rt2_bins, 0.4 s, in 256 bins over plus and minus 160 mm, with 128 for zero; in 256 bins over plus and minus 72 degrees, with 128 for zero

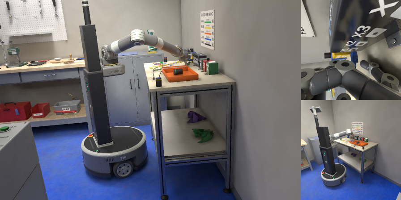R 768 -92 916, 74 55 -38, -29 -25 -92, 23, tips 0 -13 166, 30 -52 60, 0 34 178, -30 -53 59. Base. Camera -406 -2128 1274, 33 89 -30, 93 -37 -8

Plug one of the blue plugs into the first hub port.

0 123 132 128 122 129 127 213 128 128 128 128 128 128 128 129 128 128 128 128 128 128 128
